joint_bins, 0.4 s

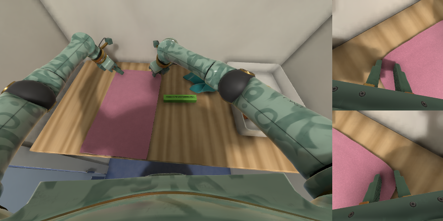R joints 78 -2 -72 44 77 -69 25, 677 33 18, 36 28 -89, 63 -78 1, 29. L joints 75 24 -53 41 98 -80 -22, 704 244 18, 28 -36 -89, -78 -63 0, 27. Torso joints 267. Base. Camera 161 -2 485, 50 -2 -86, -3 -100 0

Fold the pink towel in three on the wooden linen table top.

128 127 127 130 126 127 131 48 126 131 127 136 128 127 133 49 128 128 128 128
